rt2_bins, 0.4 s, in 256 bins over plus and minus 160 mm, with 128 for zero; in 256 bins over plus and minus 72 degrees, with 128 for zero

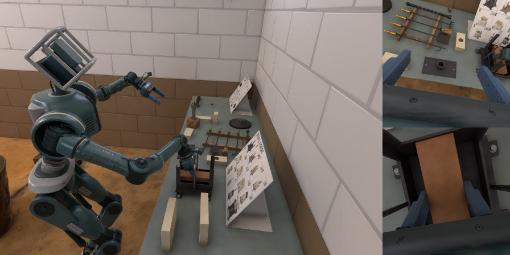R 608 -133 66, 40 -15 -91, -35 -94 0, 55. L 487 269 343, 78 -30 -55, -37 -93 0, 110. Base. Camera 322 -1098 826, 23 87 -44, 97 -24 2

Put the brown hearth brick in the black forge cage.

0 128 128 123 129 128 128 151 128 128 128 128 128 128 0 128 128 128
